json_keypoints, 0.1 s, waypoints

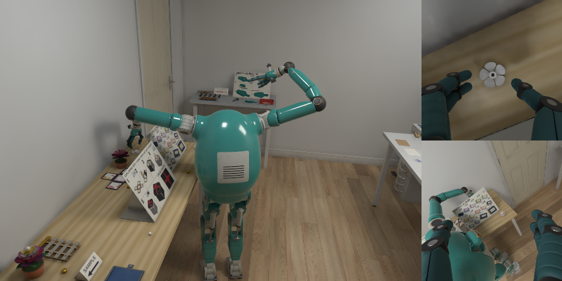R 273 -234 553, 43 76 -50, 66 -64 -40, 126, tips 0 -75 146, 12 74 147, -12 74 147. L 437 588 72, 16 17 -97, 70 -71 -1, 66, tips 0 42 146, 12 -41 147, -12 -41 147. Base. Camera -1696 351 1068, 90 -13 -42, -14 -99 1
{"right": {"points": [221.9, -324.5, 612.7, 224.6, -187.5, 581.9, 321.3, -280.3, 523.7], "thumb": [0.0, -74.9, 145.6], "index": [11.5, 73.7, 146.7], "middle": [-11.5, 73.7, 146.7]}, "left": {"points": [418.1, 567.3, 188.7, 467.3, 557.2, 71.6, 407.0, 618.2, 72.3], "thumb": [0.0, 41.7, 145.8], "index": [11.5, -41.1, 146.8], "middle": [-11.5, -41.3, 146.6]}, "base": [0.0, 0.0, 0.000]}

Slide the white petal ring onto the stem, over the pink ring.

{"right": {"points": [221.9, -325.2, 612.4, 224.2, -188.1, 582.0, 321.6, -280.3, 524.1], "index": [11.5, 73.6, 146.8], "middle": [-11.5, 73.6, 146.8]}, "left": {"points": [439.9, 581.8, 166.1, 469.2, 561.1, 44.8, 412.6, 617.8, 47.9], "thumb": [0.0, 39.9, 145.8], "index": [11.5, -38.6, 146.8], "middle": [-11.5, -38.8, 146.6]}, "base": [-0.5, 0.1, 0.000]}
